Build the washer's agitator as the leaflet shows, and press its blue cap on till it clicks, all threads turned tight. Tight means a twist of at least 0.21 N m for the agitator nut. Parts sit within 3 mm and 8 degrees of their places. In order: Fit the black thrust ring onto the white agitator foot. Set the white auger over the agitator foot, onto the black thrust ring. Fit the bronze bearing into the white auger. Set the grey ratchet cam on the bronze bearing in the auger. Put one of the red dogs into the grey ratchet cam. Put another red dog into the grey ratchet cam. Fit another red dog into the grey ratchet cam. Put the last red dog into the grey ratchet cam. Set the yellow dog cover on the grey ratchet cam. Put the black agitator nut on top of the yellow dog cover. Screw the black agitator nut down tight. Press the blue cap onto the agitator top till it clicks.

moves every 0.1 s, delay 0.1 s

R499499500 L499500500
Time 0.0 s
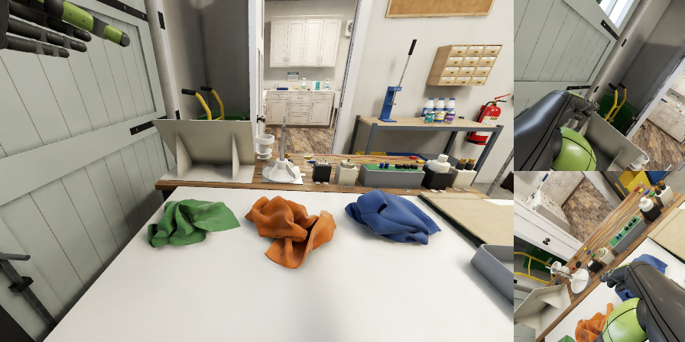C526 R600498319417528548555537575096t515488623i521606624m504606625r487607622l472604602e633546248 L451488330553531579578520440096t515512623i521394624m504394625r487393622l472396602e387529277 E507526

R499498500 L499498500
R499493500e500494500 L499494500e500494500
R499488500e500488500 L500488500e500488500
R499482500e500483500 L500483500e500482500
R500478500e500479501 L499478500e501479500
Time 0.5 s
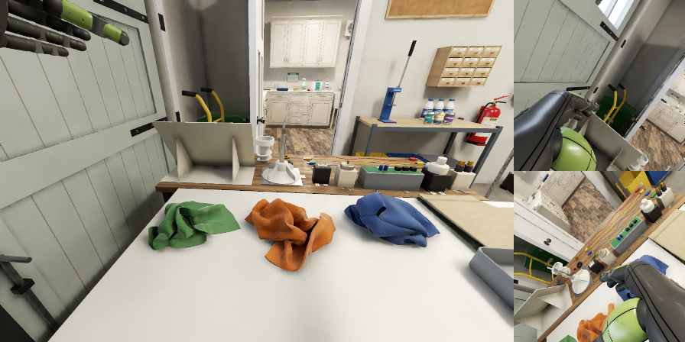C526 R600497319417527548555537575096t515488623i521606624m504606625r487607622l472604602e633546248 L451488330553530579578520440096t515512623i521394624m504394625r487393622l472396602e387528277 E507526

R500473500e498475503 L499473500e502476501
R499474501e498476503 L499474500e502477501
R499478501e500479500 L499479500e500479500
R499479500e500479499 L499479500e500479500
R500479499e500480499 L499480500e500480500
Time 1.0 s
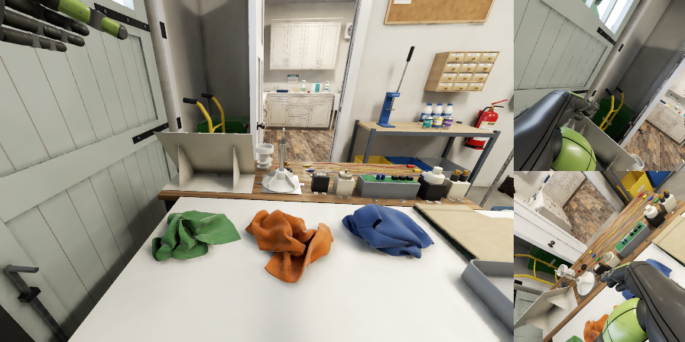C526 R600496319417528548555537575096t515488623i521606624m504606625r487607622l472604602e632546249 L451487330553531579578520440096t515512623i521394624m504394625r487393622l472396602e387529278 E507526

R500479499e500480500 L500479500e500480500
R499480500e500481500 L499480500e500480500
R499479500e500480500 L499479500e500480500
R499480500e500480500 L499480500e500480500
R499479499e500480500 L499480500e500480500
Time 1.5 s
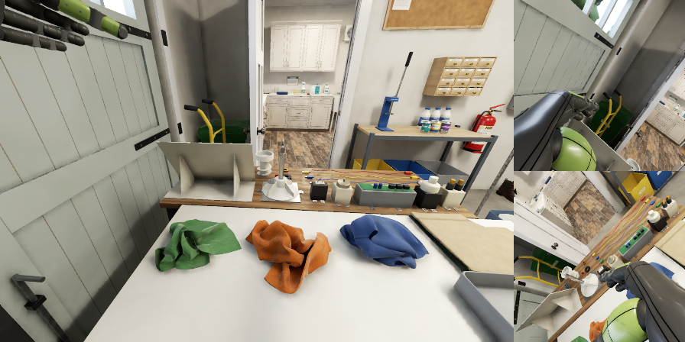C526 R600496319417527548555537575096t515488623i521606624m504606625r487607622l472604602e632545249 L451486330553531579578520440096t515512623i521394624m504394625r487393622l472396602e387529278 E507526

R499479499e500480500 L499479499e500480500
R499480500e500481499 L499481499e499481500
R499479500e500480499 L500480499e500480500
R500479499e500480500 L499479500e500480500
R500479499e500481500 L499480500e500480500
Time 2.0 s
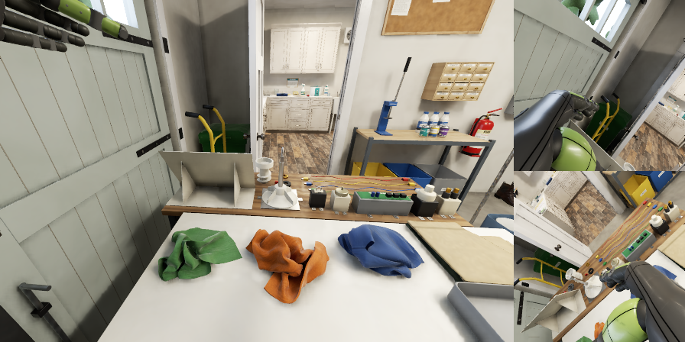C526 R600496319417527548555537575096t515488623i521606624m504606625r487607622l472604602e632545249 L451487330553531579578520440096t515512623i521394624m504394625r487393622l472396602e387529277 E507526

R499479500e500480500 L499480500e500480500
R499480500e501481499 L499481499e499480500
R499484499e502483495 L499484499e497482499
R499490499e502490495 L499490499e498488499
hold
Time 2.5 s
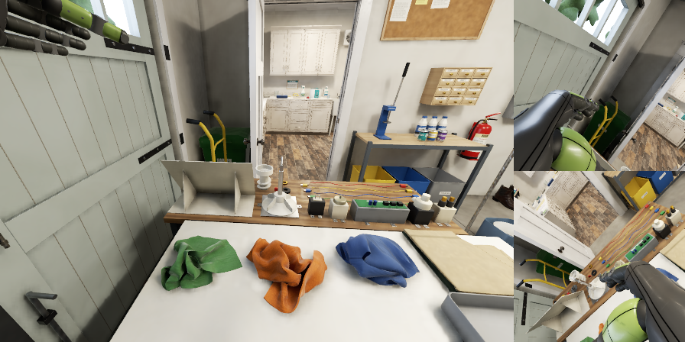C526 R600497319417528548555537575096t515488623i521606624m504606625r487607622l472604602e633546248 L451488330553531579578520440096t515512623i521394624m504394625r487393622l472396602e387529277 E507526

hold
hold
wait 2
E496501
E477505
E446512
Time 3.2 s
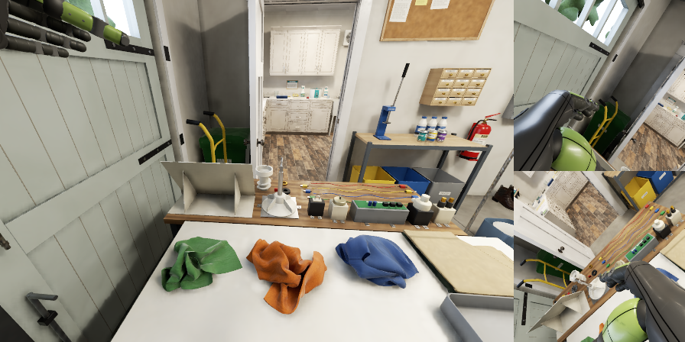C526 R600498319417527548555537575096t515488623i521606624m504606625r487607622l472604602e633546248 L450488330553531579578520441096t515512623i521394624m504394625r487393622l472396602e387529277 E506526

E412519
E386525
E376527
E384526
E409520
